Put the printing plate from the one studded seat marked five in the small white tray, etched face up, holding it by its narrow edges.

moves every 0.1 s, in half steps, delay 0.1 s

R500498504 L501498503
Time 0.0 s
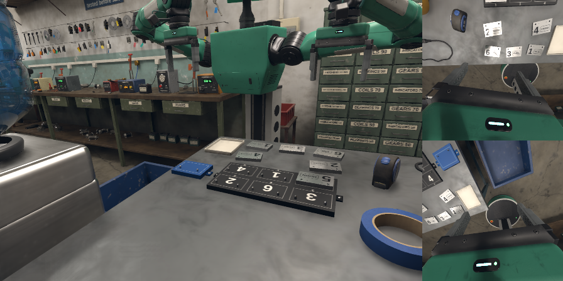C518 R480505460499600500424499565110e433457542 L585514412500600500424500565110e664482456

L497500498
R497498505 L491504492
R492498509 L482514477500498500500
R486498515 L471524460500494500496
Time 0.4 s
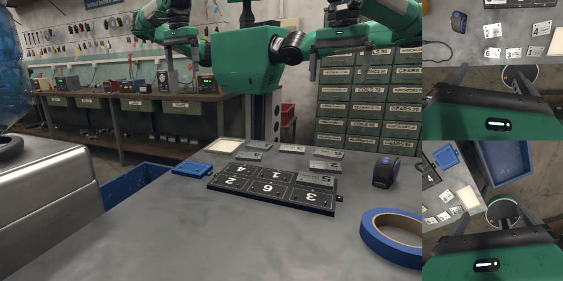C518 R480505461499600500424499565110e433457542 L584515410500600500424500565110e663481455

R484498518 L460532444500492500500
R482498517 L453538435497492501496
R483498515 L453542432497490501500e440478460
R485498516 L451546431499490502497e433492456
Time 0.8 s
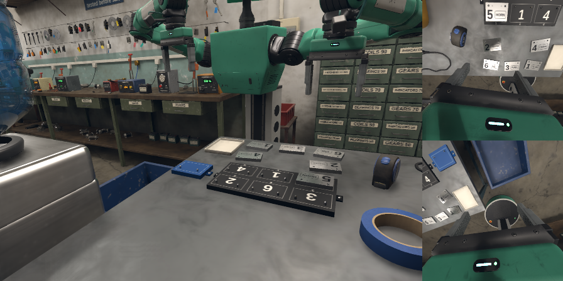C518 R476505463499600500424499565110e430457545 L576523397500600500420500560102e655475449

R487498518 L453550432499490502500e430492458
R484498518 L453554435497490501497
R484498518 L456556439497490501500
R484498518 L458562443497490501500
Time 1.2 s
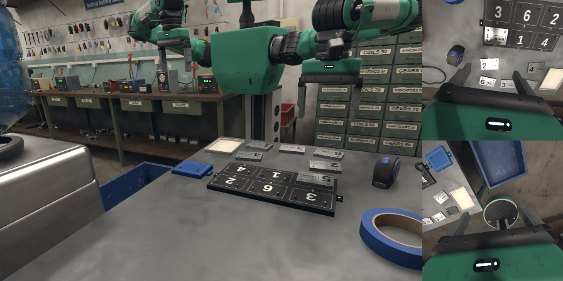C518 R473505466499600500424499565110e427458548 L566535382500600501416500554096e641472441

R485500516 L466566453497490501500
R485498516 L476568463499492502500
R488498516 L485554479499494502500
R493498512 L493536493497496501497e476510490
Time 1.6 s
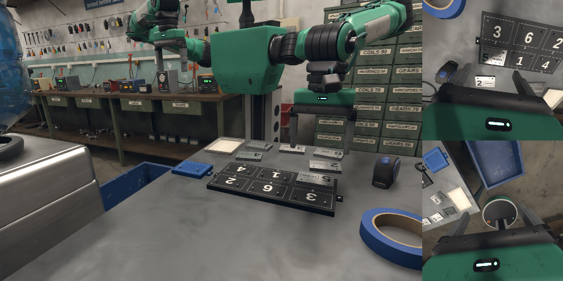C518 R469505469499600500424499565110e424458551 L560549372500600501413500549096e628475435

R497498508 L497516501497498501497e486498496
L501504503500500500497e489502495
R498498503 L501498503500500500500e492502497
hold
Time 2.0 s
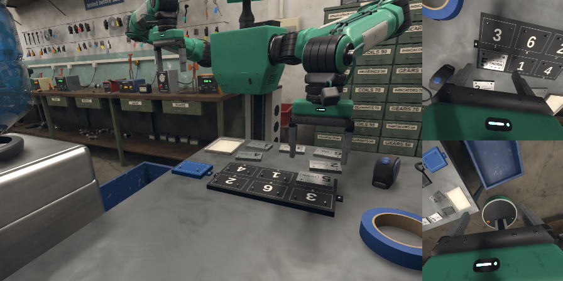C518 R469505470499600500424499565110e423458552 L559553372500600500412500548093e626476434

hold
hold
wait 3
R501496506 L501496506
R500496507 L501494506
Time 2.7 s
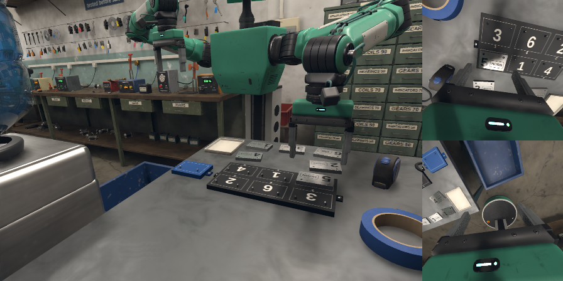C518 R469505470499600500424499565110e423458552 L559553372500600500412500548093e626476434

hold
hold
hold
L498508499
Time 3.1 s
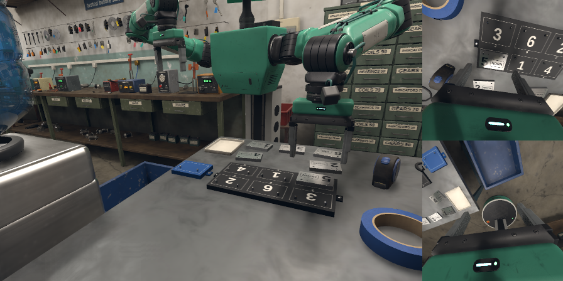C518 R469505471499600500424499565110e423458553 L559552372500600500412500548093e626476434

L497518498
L497534498
L498544499
L500542500
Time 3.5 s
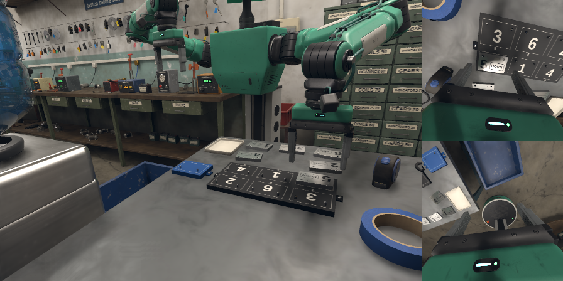C518 R469505471499600500424499565110e423458552 L559557371500600500412500547093e625477433

L499530502
L499520502
L501514503
hold
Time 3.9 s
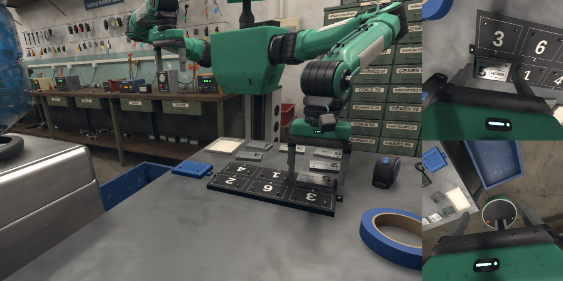C518 R469505470499600500424499565110e423458552 L559564371500600500412500548093e623481432

L501500503
hold
L500496504500502500460
L500496504500502500460
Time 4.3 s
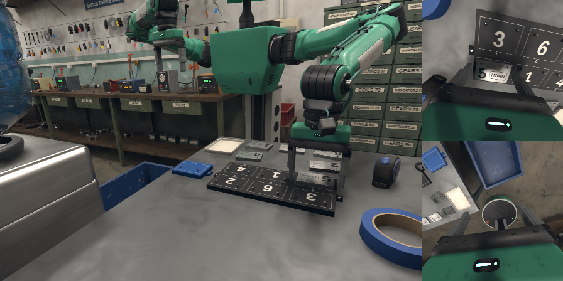C518 R469505471499600500424499565110e423458553 L559566371500600500412500548093e623481432

L501496503500500500460
L499498502500500500490
L499498502500500500490
L499498502500500500490
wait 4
L499488502
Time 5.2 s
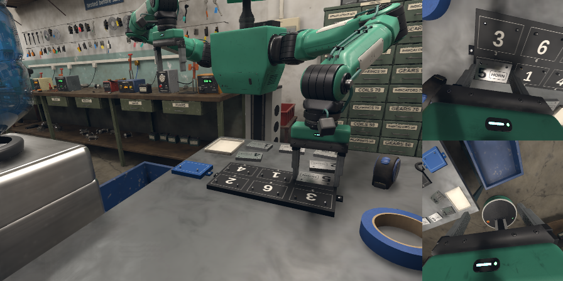C518 R469505471499600500424499565110e423458552 L559566371500600500412500548075e623481432

L499478502
L498462503e499484502
L495450508497502501500e502476504
L486444526497512501500
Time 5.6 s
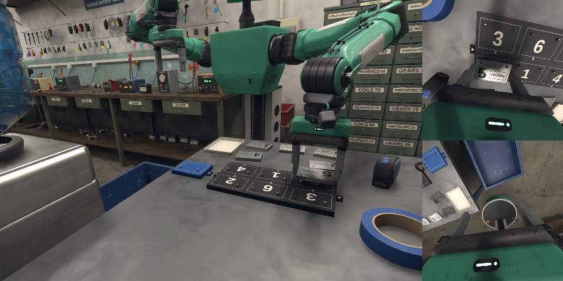C518 R469505470499600500424499565110e423458552 L558561371500600500413500548075e623480432

L475446543500524500500
L465454556500532500500
L463466562500536500500
L462476564500538500500
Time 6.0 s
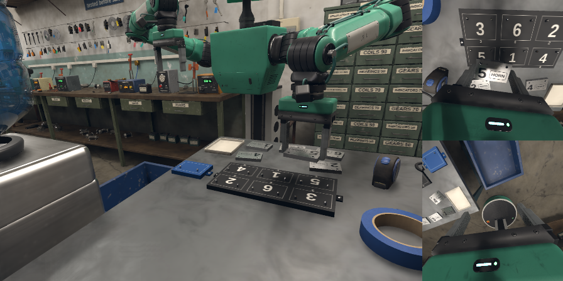C518 R469505471499600500424499565110e423458553 L553552380500600499423500564075e626475434

L462480561500538500500e489490498
L459486564500540500500e485486498
L461488565500540500500
L461490565500540500500
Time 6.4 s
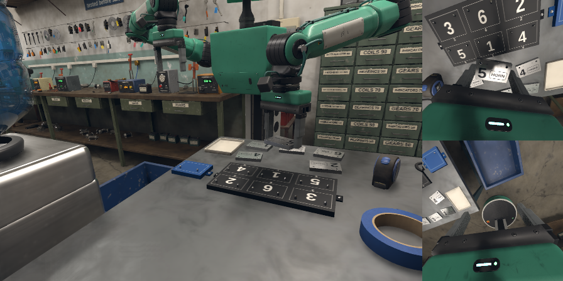C518 R469505470499600500424499565110e423458552 L544549392500600499444500583075e626473434

L459490564500540500500
L459494564502538501500
L460496567502538501500e471492494
L461498565500538500500e471490494
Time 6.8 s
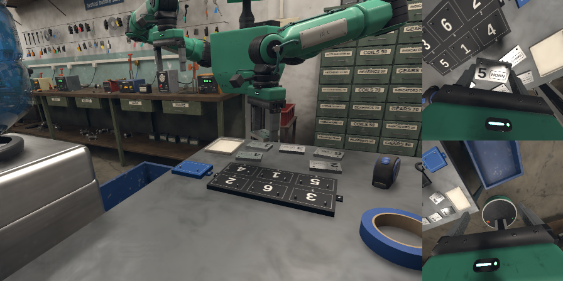C518 R469505470499600500424499565110e423458552 L536548405499600500470500595075e623472433

L459498564500540500500e465494492
L459502564500538500500e465496492
L461504565500538500500e462496493
L462504564500538500500e462498493
